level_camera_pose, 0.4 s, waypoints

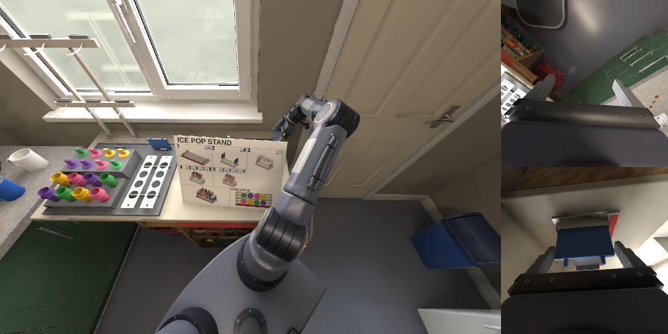R 132 612 668, -51 86 0, -1 0 -100, 110. L -591 365 -137, 0 100 0, -71 0 -70, 110. Base. Head -45 53. Camera 687, 0 80 61, 100 0 0
R533653417449586500499500400110 L352591216500600500429500430110 B500500500 E500500

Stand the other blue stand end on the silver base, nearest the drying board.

R536646417449586500499500400070 E501500
